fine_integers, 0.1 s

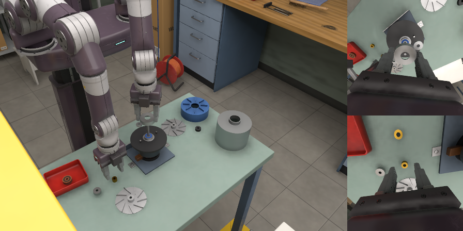R 410 -156 50, -1 0 -100, 0 100 0, 44. L 390 10 197, 0 0 -100, 71 71 0, 51. Base. Camera 1041 -425 886, -57 49 -66, 64 77 2
41000,-15562,5020,64,-31363,-23,4368,38950,998,19696,-11998,-28968,-40,5101,0,0,0

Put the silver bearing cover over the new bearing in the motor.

41037,-15552,5051,69,-31382,-22,4368,38974,980,15837,-12013,-28999,32,4103,9,6,-1
